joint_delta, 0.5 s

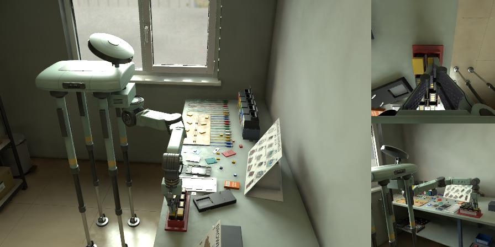R joints 35 102 96 58 77 91 -1, 516 -591 867, 0 -1 -100, -100 1 0, 0. Torso joints 609. Base. Camera 639 -1602 1809, -6 89 -46, 100 6 0

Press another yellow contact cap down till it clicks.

R410538470615475518499535 B500500500
